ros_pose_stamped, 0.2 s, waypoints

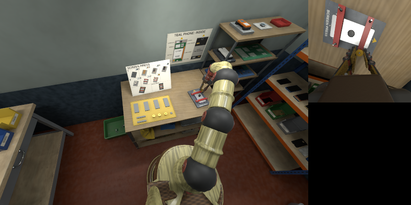R 714 -384 66, 0 0 -100, 84 54 0, 24. Base. Camera 50 178 967, 53 -6 -85, -11 -99 0
pose: {position: {x: 0.7140, y: -0.3841, z: 0.0661}, orientation: {x: -0.477, y: -0.879, z: 0.000, w: 0.003}}
gripper: {position: 0.0241}
base: {forward: 0.0000, left: 0.0000, turn_left: 0.000}

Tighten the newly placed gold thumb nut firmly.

pose: {position: {x: 0.7153, y: -0.3841, z: 0.0670}, orientation: {x: -0.686, y: -0.727, z: -0.001, w: -0.001}}
gripper: {position: 0.0171}
base: {forward: 0.0002, left: 0.0000, turn_left: 0.000}
